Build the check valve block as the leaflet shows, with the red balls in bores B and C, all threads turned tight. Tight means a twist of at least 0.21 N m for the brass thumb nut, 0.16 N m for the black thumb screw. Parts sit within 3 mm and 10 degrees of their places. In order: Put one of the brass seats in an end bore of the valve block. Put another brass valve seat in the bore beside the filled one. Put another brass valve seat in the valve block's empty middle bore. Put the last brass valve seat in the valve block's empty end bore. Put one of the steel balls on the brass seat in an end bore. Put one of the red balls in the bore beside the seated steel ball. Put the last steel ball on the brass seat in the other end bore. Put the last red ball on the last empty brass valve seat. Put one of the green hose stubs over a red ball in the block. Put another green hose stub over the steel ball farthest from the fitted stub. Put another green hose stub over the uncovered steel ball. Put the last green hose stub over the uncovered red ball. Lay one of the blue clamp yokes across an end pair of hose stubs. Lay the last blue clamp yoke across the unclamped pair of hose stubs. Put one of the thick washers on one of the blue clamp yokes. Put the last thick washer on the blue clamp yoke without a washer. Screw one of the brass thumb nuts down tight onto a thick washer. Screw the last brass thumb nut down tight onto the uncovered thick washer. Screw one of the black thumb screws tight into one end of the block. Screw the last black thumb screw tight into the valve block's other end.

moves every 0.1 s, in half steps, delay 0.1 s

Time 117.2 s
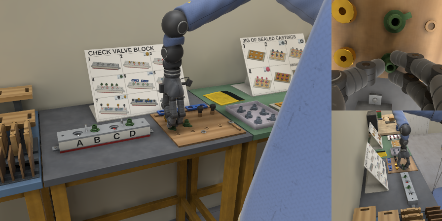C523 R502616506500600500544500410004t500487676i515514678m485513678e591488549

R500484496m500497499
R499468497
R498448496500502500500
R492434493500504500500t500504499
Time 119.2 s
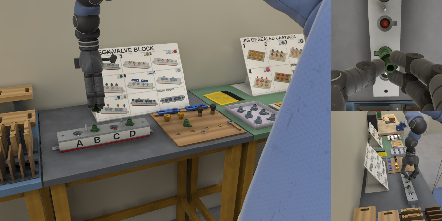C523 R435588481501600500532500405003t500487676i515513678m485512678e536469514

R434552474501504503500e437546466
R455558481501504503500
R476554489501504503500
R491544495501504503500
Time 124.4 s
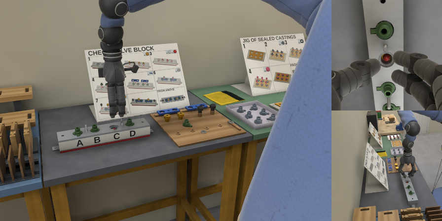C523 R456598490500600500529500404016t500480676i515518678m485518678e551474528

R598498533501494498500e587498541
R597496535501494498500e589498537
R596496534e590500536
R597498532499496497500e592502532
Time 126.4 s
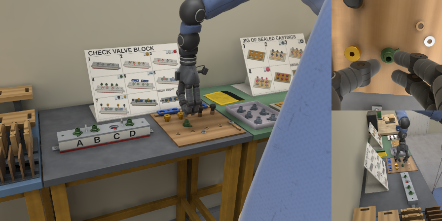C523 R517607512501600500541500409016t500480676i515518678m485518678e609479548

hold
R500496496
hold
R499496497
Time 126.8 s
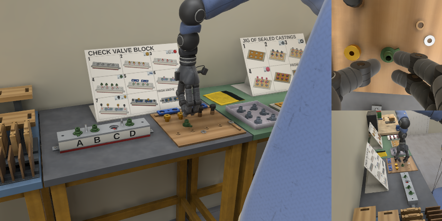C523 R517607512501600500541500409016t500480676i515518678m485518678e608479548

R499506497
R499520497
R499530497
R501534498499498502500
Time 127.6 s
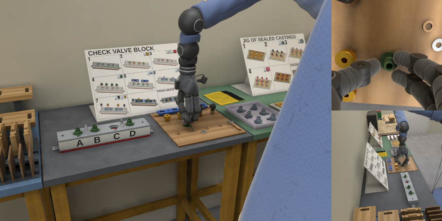C523 R517616512500600500542499409016t500480676i515518678m485518678e607485550

Ri500496500
Rt500505500i500495500m500495500
Rt500505500m500495500
Rt500499500i500501500m500499500
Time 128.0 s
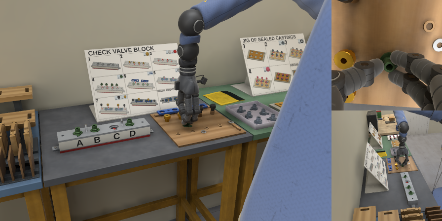C523 R516616512500600500542500409006t500485677i515514678m485513678e607485550

Rt500502499i500498499m500499499
Rt500505497i500497498m500497498
Rt500504498i500497499m500498499
R500490496e505490499
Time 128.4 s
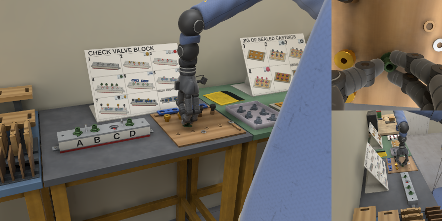C523 R516616512500600500542500409004t500486676i515513678m485512678e607485550

R500476496m500498499e509482496
R499456497502502501500t500503499
R498438496500508500500
R492418493500512500500i500497499
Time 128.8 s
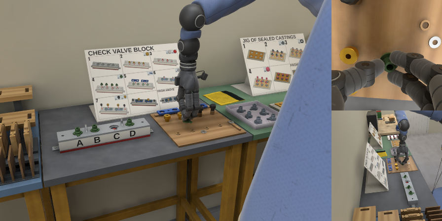C523 R516610512499600500541500409004t500486676i515513678m485512678e608482549

R486404492500512500500t500504499m500497499e511452481
R475396488501512498500
R461398484501512498500i500496499
R444412477500512500500
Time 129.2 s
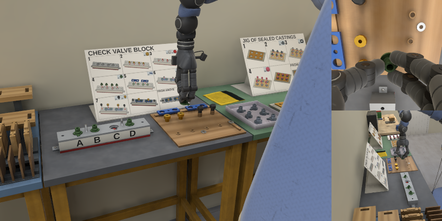C523 R512590511499600500532501405004t500486676i515513678m485512678e610471545

R428426473498512499500e444458473
R415446467498512499500
R405468461501512498500
R400484461500512500500
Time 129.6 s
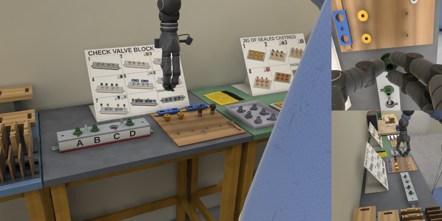C523 R497576505500600500524500403004t500486676i515513678m485512678e598462539

R400494461500512500500e402498474
R402498462501512503500e406500471
R401504459501510503500e405506469
R403514460501510503500
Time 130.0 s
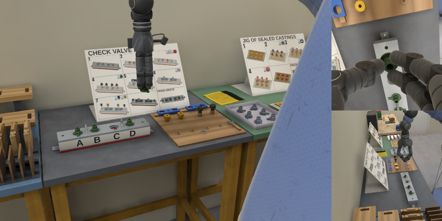C523 R475576498500600500515500401004t500486676i515513678m485512678e577461532

R405530464501512503500
R418552469502512501500
R433574476502512501500
R454582483501512503500e444556498
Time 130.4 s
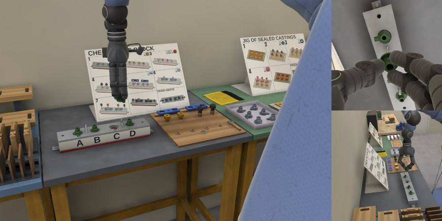C523 R456584491501600500507500400004t500486676i515513678m485512678e556466526

R474580490501512503500e462554506
R490566494501512503500e478548510
R498554496501512503500e487542511
R499534497501508503500
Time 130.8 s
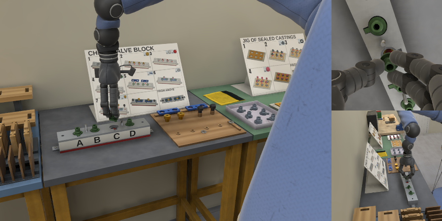C523 R451600489501600500498500400004t500486676i515513678m485512678e546476525

R500516496499504502500
R502504497
R501500498
hold
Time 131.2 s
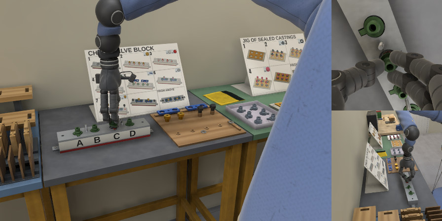C523 R451604489500600500495500400004t500486676i515513678m485512678e546480527

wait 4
R502498497
hold
R501498498
hold
hold
R501498498501502498500
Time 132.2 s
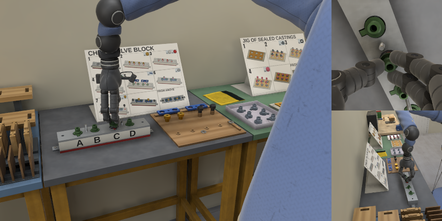C523 R451604489500600500495500400004t500486676i515513678m485512678e546480527

R501500498498508496500
R498504499494514494500
R498508499495512497500
R499508497497506498500
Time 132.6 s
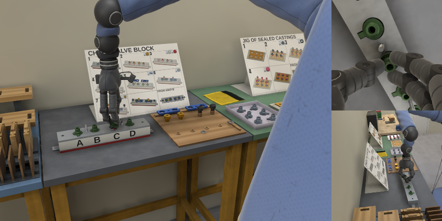C523 R451605490502600497488497401004t500486676i515513678m485512678e545481527

R502508497
R500508496
R499508497
R501504498
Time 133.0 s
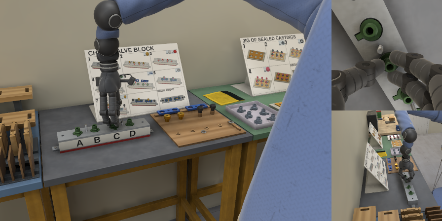C523 R451607489503600496487496401004t500486676i515513678m485512678e545483528

R501500498
R499498497
R499498497
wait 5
Rt500501499i500499499m500500499
Rt500497500i500502500m500504500
Rt500495500i500504500m500506500
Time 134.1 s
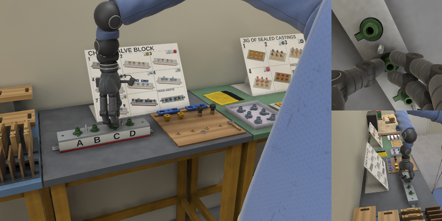C523 R451608490503600496487496401004t500486676i515513678m485512677e544484528

Rt500495501i500504500m500506501
Ri500504500m500504501
Rt500499500i500502500
Rm500500501
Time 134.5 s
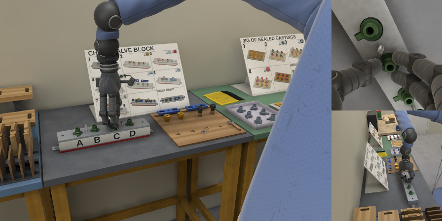C523 R451608490503600496487496401014t500481677i515518678m485518678e544484528

Rm500499500
Ri500499500m500499500
hold
R502492497
R502478497
R504464500502500501500t500494500i500506500m500506499
R516458512501494503500t500488500i500512500m500511499
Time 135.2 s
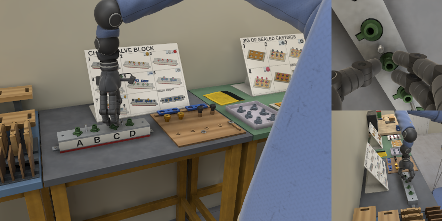C523 R451604490502600496487497401015t500480676i515518678m485518678e546482528

R536462525501490503500m500511500
R560474544500488500500
R577488558500486500500e577486535
R584496562500486500500
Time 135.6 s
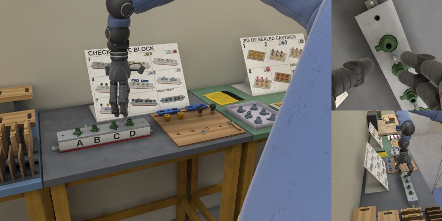C523 R460599497501600497494497400036t500470676i515529678m485528678e555478532

R586496563500488500500
R583496561500488500500
R582496563500486500500e589498530
R584496562502486501500e589498526
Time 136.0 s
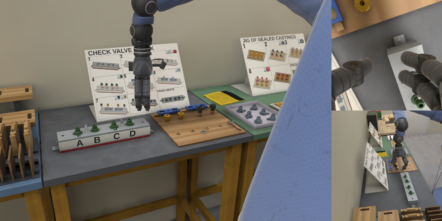C523 R478599511500600496504496400037t500469676i515529678m485529678e574477540

R584496562502486501500e593498523
R586498563501488498500
R585496565501488498500
R584498562501486498500
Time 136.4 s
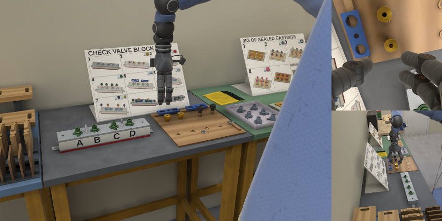C523 R496599525500600497514497401037t500469676i515529678m485529678e595476545

R584498562501486498500e586506510
R584498562501488498500e584506507
R584500562501488498500e584512507
R584506562501486498500e581518507
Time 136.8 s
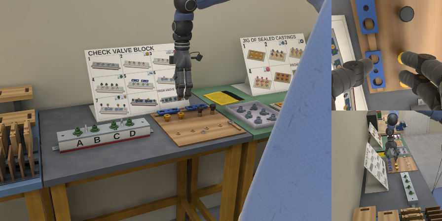C523 R514599539500600497523497403037t500469676i515529678m485529678e614478547

R577516558501486498500e570522506
R564526548501488498500e554526506
R549532535501488498500e536524505
R528532519501486498500
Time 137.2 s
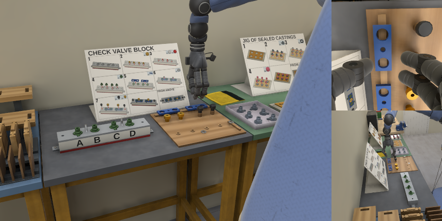C523 R530604550501600497533497406037t500469676i515529678m485529678e630482548

R512526507501488498500
hold
R501502498502498501500
hold
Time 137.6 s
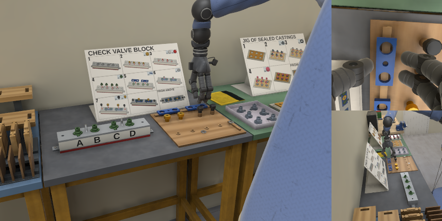C523 R532609552501600497539497408037t500469676i515529678m485529678e632484549

hold
R498510496
R497524498
R498534499
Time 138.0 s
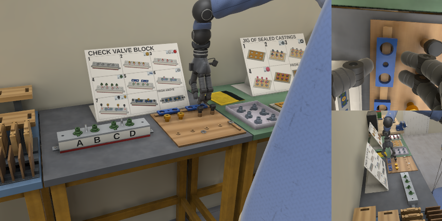C523 R532611552501600497540497408037t500469676i515529678m485529678e632486550

R498532499
R499526497500498500500
R499516497e496522507
R499506497e501518505
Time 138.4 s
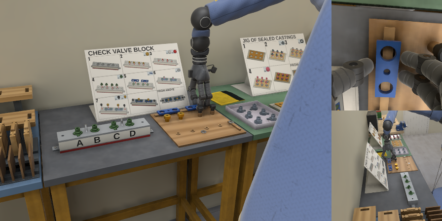C523 R532617553502600497540496409037t500469676i515529678m485529678e630489551

Re502512504
hold
Rt500504500i500496500m500496500
Rt500505500i500495500m500495500
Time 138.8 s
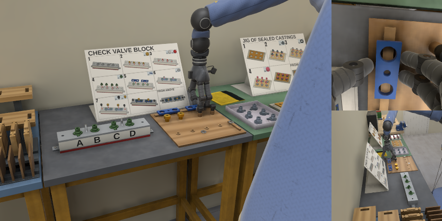C523 R532618553501600497540497409037t500469676i515529678m485529678e631490551

Ri500495500m500495500
Rt500502499i500498499m500498499
Rt500508497i500494498m500493498
Rt500515494i500489496m500489496
Rt500516494i500488496m500487496
Rt500516495i500487496m500487496
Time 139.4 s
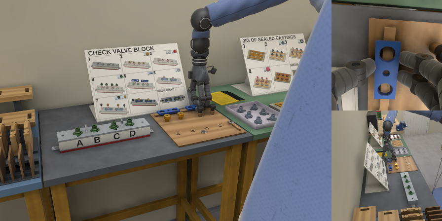C523 R532618553501600497540497409029t500474676i515526678m485525678e631490551

Rt500516495
Rm500487496
hold
hold
R499482497
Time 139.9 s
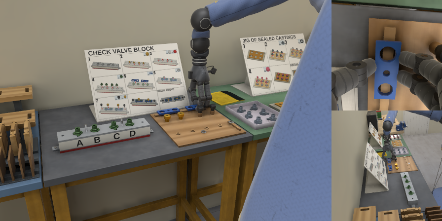C523 R532618553501600497540497409028t500474676i515525678m485525678e631490551

R499466495
R492448491
R482436483
R458432469e464466491
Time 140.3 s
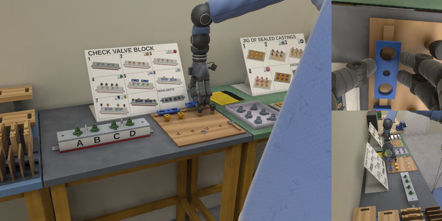C523 R531612552501600497540497409028t500474676i515525678m485525678e631488551

R439438454e443462490
R423454442e422470492
R417470436e416480493
R415488435e412488493
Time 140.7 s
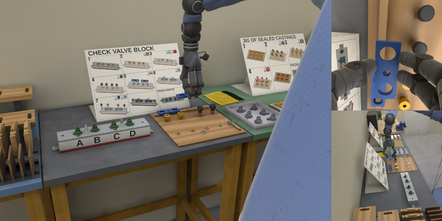C523 R519600544501600497540497409028t500474676i515525678m485525678e621480549

R413492434e410494492
R415496435e408500491
R415496435e410500488
R416496433e410498483
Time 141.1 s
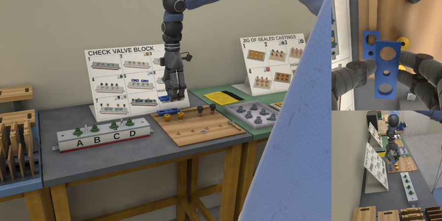C523 R499599529502600497540497408028t500474676i515525678m485525678e596477545

R413496431e407504481
R413498434e412504480
R413498434e410506476
R415496435e412506473
